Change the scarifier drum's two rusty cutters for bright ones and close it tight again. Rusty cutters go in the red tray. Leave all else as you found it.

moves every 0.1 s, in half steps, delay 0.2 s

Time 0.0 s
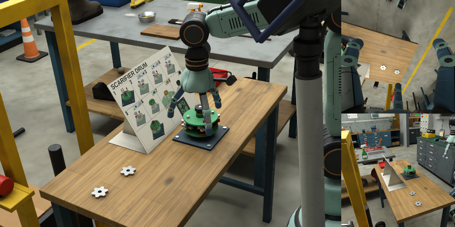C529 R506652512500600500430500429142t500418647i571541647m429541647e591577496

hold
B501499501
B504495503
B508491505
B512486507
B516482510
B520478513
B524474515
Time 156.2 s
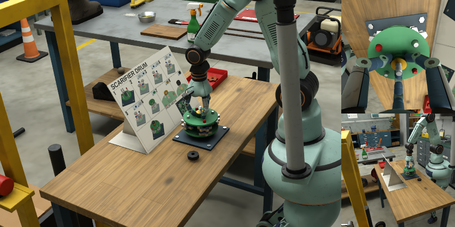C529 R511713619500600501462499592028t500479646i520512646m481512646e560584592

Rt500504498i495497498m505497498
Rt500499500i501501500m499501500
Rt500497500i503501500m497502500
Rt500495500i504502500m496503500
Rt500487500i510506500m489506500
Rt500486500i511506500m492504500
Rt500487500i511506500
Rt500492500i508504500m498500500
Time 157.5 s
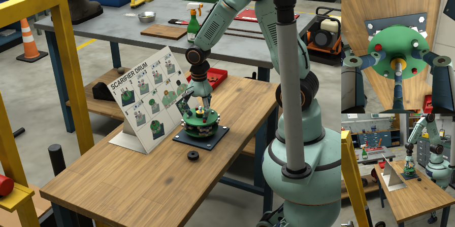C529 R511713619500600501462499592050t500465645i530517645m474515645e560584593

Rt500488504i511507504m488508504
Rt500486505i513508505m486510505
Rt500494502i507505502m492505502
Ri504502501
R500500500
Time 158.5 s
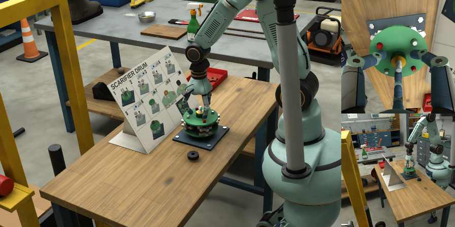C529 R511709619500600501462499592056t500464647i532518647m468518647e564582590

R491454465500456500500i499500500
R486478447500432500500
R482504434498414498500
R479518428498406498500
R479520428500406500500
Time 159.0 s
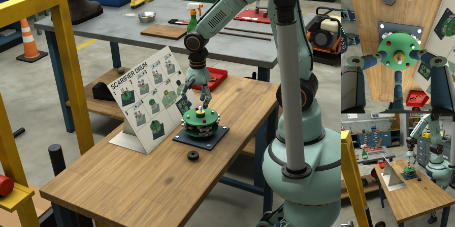C529 R509698612499600502435498576053t500466646i530518647m470517646e571580586

R481522428498406500500
R481526428498406498500
R479540430498406500500
R482554434498412500500
R486570447498432500500
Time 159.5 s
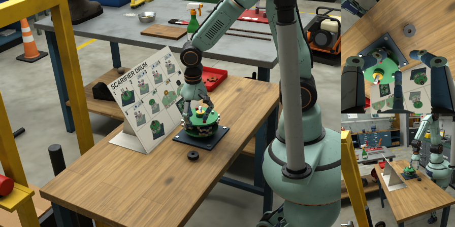C529 R504705591500600501401500489053t500466646i530518647m470517646e564581584

R491576465498456500500
R495562482498476500500
R499542494
R502520500500498502500
R500506500
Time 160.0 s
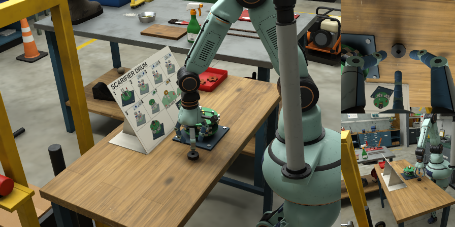C529 R501722580500600500417500445053t500465646i530518647m470517646e548587583

hold
hold
R500514500
R500530500
R500538500498500498500
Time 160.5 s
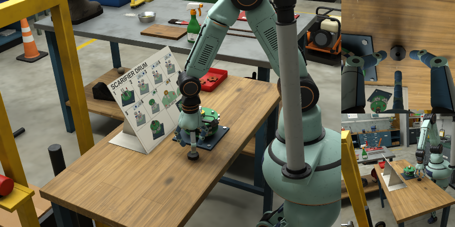C529 R501724580499600500417500444053t500465646i530518647m470517646e548588583

R498536500
R500528500
R500520500
hold
hold
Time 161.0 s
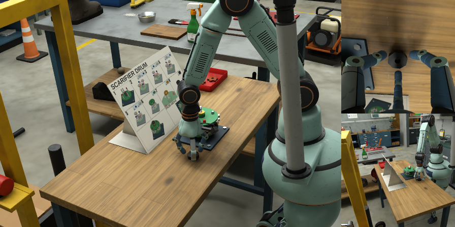C529 R501732580500600499417500444053t500465646i530518647m470517646e540592583

hold
hold
Rt500511500i490494499m510494500
hold
Rt500501500i498498499m501499500
Rt500504498i493496497m506496497
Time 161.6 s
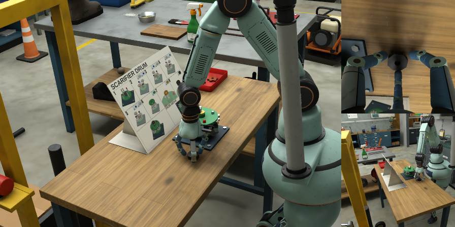C529 R501733580500600499417500444044t500470646i526516647m474515647e539593583

Rt500509496i487492494m512493494
Rt500513495i483490493m517491493
hold
hold
R500492500m515492494
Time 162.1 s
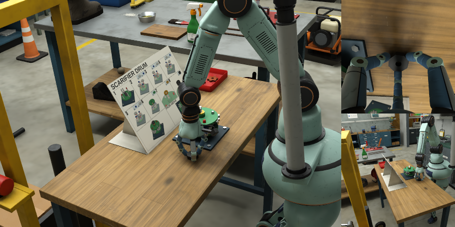C529 R501733580500600499417500444036t500474646i523513645m477513646e539593583

R500476500t500511496
R503458504500494500500
R504442514500484500500
R508436527500466500500
R510438541500446500500
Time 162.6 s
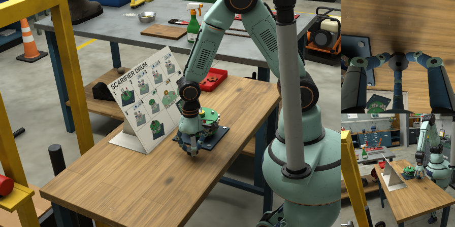C529 R501725582500600500420500440036t500474646i523513646m477513646e547588583

R514442555500428500500
R518440566500414500500
R519438572500406500500
R519438572502404500500
R521440572502404500500
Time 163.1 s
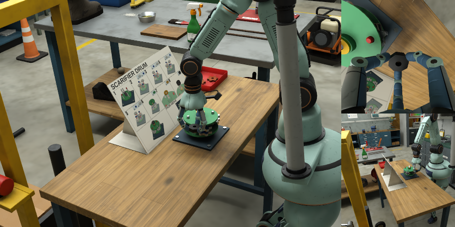C529 R505708597499600499477499403036t500474646i523513646m477513646e563582586

R519438572502404500500
R519446572502406500500
R518460568502410500500
R514484553500430500500
R506512527500462500500i484493493
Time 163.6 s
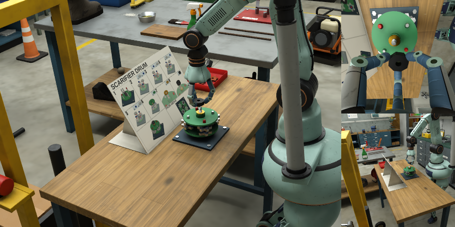C529 R510694614499600499553500415036t500474646i523512646m477513646e572579585

R501524510502484500500
hold
hold
hold
R500510502
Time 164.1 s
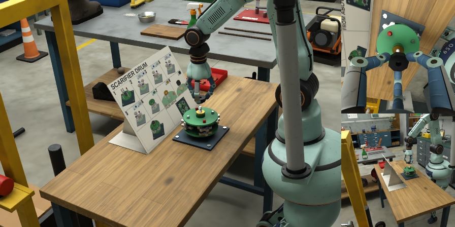C529 R511696620499600500573500432036t500474646i523513646m477513646e571580587

R500520502502500500500
R500522502
R498520502
R500518500
R500518500
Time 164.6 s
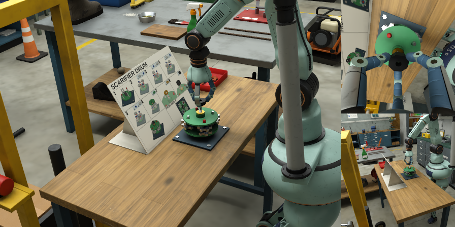C529 R511700620500600500573501432036t500474646i523513646m477513646e568581588

R500522500
R500528500
R500528500i484491494m514492495
R500516500500500498500
Ri486489494m517493493
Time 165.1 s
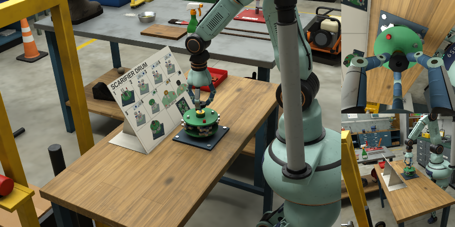C529 R511705620499600500573501432036t500474645i522515645m476512646e566582590

hold
R502500502500508500500
R502500502500550500500
R502500502500594500500i487489494m518495493
R502500502500616500500
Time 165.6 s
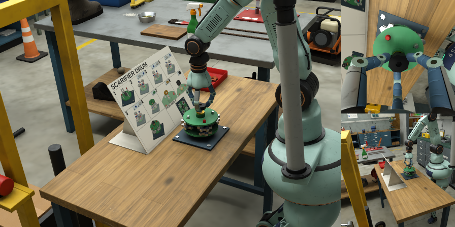C529 R511705620500600500562500422036t500474645i522514646m476512646e566582590

R504502499500620500500
R504502499500618500500
R504500499500620498500
R504502499500620498500
R504502499500620500500
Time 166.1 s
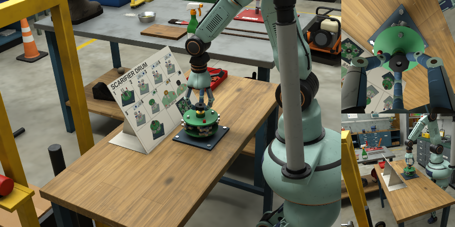C529 R511705620500600500459500409036t500474645i523513646m477513646e566582590

R502502498500618500500i484490493m516492493
R502502498500622500500
R502502498500622500500
R502502498500620500500
R500502498500620500500
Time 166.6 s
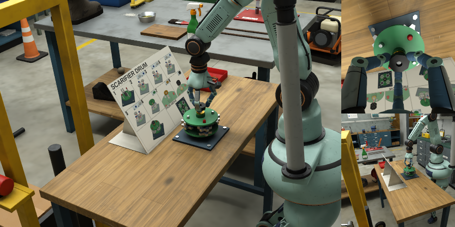C529 R511705620500600500400500497036t500474645i524513646m478513646e566581590

R500502498500618500500
R500502500500618500500
R498502500500620500500
R498502500500620500500
R498502500500620500500i483492493m515492493
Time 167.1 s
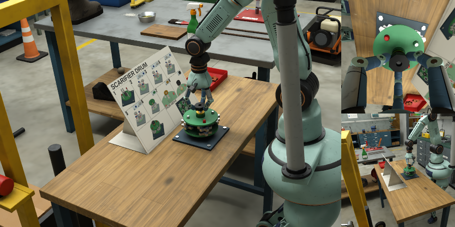C529 R511705619500600500453499588036t500474645i524513646m478513645e566582590

R498502500500620500500
R498502500500620500500
R500502502500618500500
R500502502500620500500
R500502502500620500500
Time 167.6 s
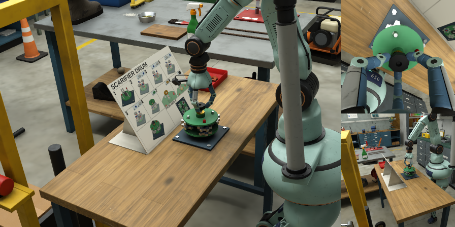C529 R511705620499600500559500581036t500474645i523513646m478512645e566582590

R500502502500620500500
R501502504500620500500
R501502504500614498500
R500502502500572498500
hold
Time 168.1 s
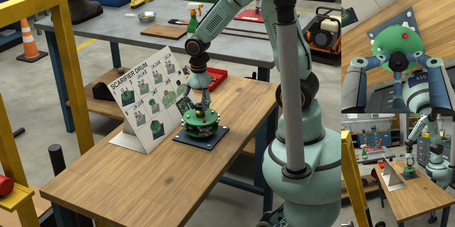C529 R511705620500600500599500485036t500474645i523513646m477512646e565582590

R502502502500504500500i486491494m517494493
hold
Rt500508498i489493496m513495495
Rt500503499i496498499m505498499
Rt500499500i501501500m499500500
Rt500497500i503502500m497502500
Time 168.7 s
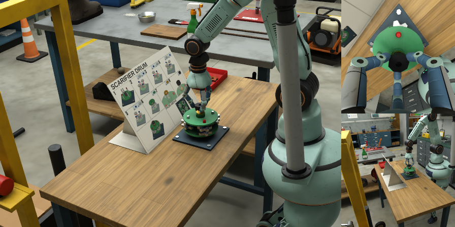C529 R511705620500600500597500474036t500474646i523513646m477512646e565582590

Rt500496500i504502500m498502499
hold
Rt500499500
hold
R500500500500492500500
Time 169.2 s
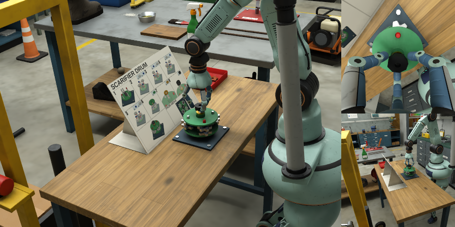C529 R511705620500600500597500474045t500469646i526516646m473514646e565582590

R500500500500452500500
R500500500500408500500
R500500500500384500500
R500500500500380500500i501501500m500501500
R500500500500382500500t500498500i502501500m499502500
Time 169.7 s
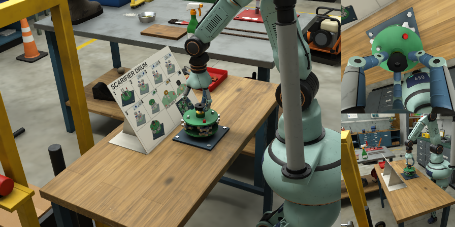C529 R511705620500600501598500520045t500469646i527516646m473514646e565582590

R500500500498382500500m499502500
R500500500498382500500m499502501
R500502500500380500500m499501501
R500502500500380500500t500499501
R500500500500380500500
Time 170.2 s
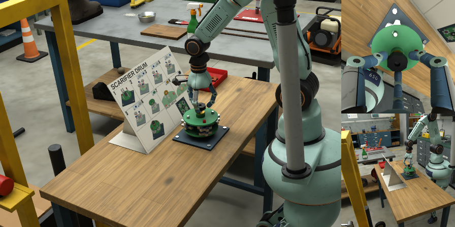C529 R511705620500600500514500599049t500467646i528517646m471516646e565582590

R500498500500380500500
R500500498500380500500i501500501
R500500500500382500500
R500500500500380498500
R500500500500382498500
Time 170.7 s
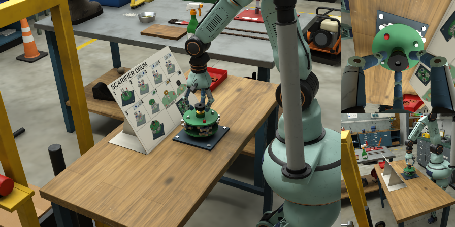C529 R511705620500600501424499565051t500467647i529517646m471516647e565582590

R500500500500384500500
R500500500498382500500
R500500500500380500500
R500500500500380500500
R500500498500382500500
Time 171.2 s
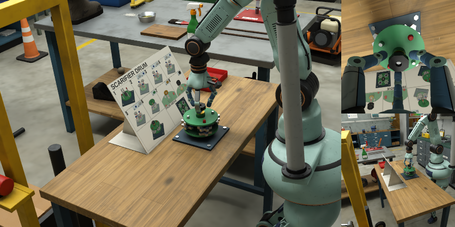C529 R511705620500600500408500460051t500467647i529517647m471516647e565582590

R500500500500382500500
R500500500500382500500
R500500500500380500500
R502500500500380500500
R502500500500382500500
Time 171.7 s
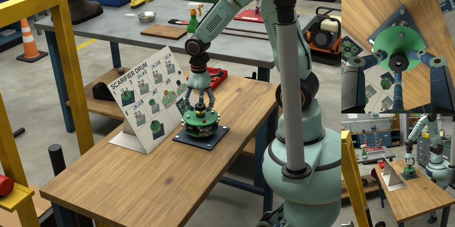C529 R511705620500600500507500400051t500467647i529517647m471516647e565582590

R500500500500390500500
R500500500500432500500
R500500500500474500500
hold
hold
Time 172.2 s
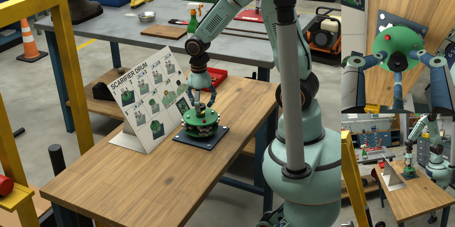C529 R511705620500600500573500432051t500467647i529517647m471516647e565582590

Rt500506500i494497500m505497500
Ri490495500m509495500
Rt500506500i495497500m504498500
Rt500506500i495497500m501500500
Rt500504499i495497498m505497498
Rt500509496i487493494m513492494
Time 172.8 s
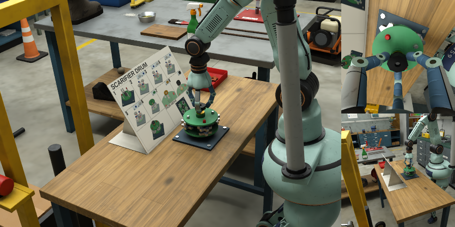C529 R511705620500600500573500432039t500473647i523514647m475515647e565582590

R500502500500508500500t500511495i484491492m517490493
R500500500500550500500t500511495i485491493
R500500500500594500500m515491494
R500500500500616500500t500512495i485492493m515490493
R500500500500618500500t500513495i483491492m517489492
R500500502500618500500t500515494i481489490m519487491
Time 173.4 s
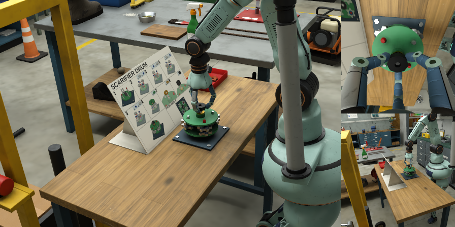C529 R511705620500600500534500406036t500474646i522513646m477514646e565582590

R500500502500620500500i480489490m520487490
R500500502500618500500
R500500502500620498500
R500500502500616498500
R500500502502620500500
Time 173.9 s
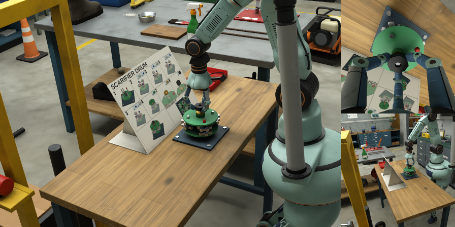C529 R511706620499600500438500421036t500475646i522513646m477515646e565582590

R500500502502620500500
R500500502500618500500
R502500502500618500500
R502500502500618500500
R502500502500618500500m518485491
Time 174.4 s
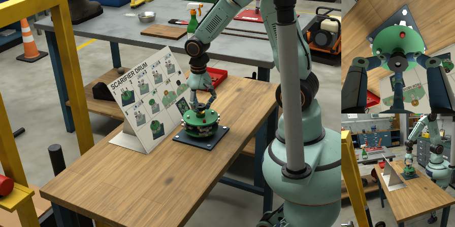C529 R511706620500600500405500531036t500474646i522513646m478515646e565582590

R502500502500620500500
R502500502500620500500
R502500502500618500500
R502500500500618500500
R502500500500618500500
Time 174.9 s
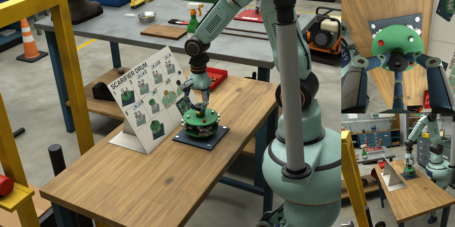C529 R511706620500600500475500597036t500474646i522512646m478514646e565582590

R502500500500620500500t500516493i479490489
R502500500500620500500
R502500500500620500500
R502500500500620500500
R502500500500618500500
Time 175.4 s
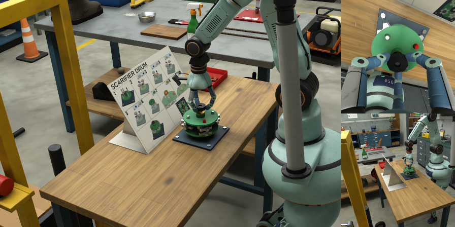C529 R511706620500600500582500557036t500474646i521512646m477513646e565582590

R500500498500610500500
R500500498500570500500i480491490m519487490
R500500500502524500500
hold
Rt500511496i487493494m513490494
